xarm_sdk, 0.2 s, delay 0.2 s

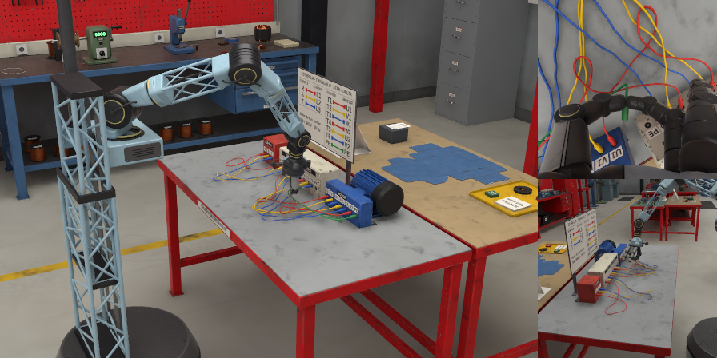R 747 -103 81, 10 29 -95, 42 86 30, 0, tips 0 -13 158, 30 107 171, 0 7 160, -30 99 175. Camera -656 -2411 1222, 45 81 -38, 87 -49 0
arm.set_servo_cartesian([747.0, -102.5, 81.4, 162.4, -1.8, 154.6])
arm.set_gripper_position(0)
arm.move_thumb(0.0, -13.5, 157.8)
arm.move_index(30.3, 106.8, 171.0)
arm.move_middle(0.0, 7.3, 160.2)
arm.move_ring(-30.3, 98.5, 175.2)

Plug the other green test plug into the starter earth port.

arm.set_servo_cartesian([800.6, -81.1, 54.4, 160.1, -2.3, 179.6])
arm.set_gripper_position(2)
arm.move_thumb(0.0, -5.4, 153.2)
arm.move_index(30.3, 107.0, 170.9)
arm.move_middle(0.0, -5.4, 152.6)
arm.move_ring(-30.3, 98.5, 175.3)
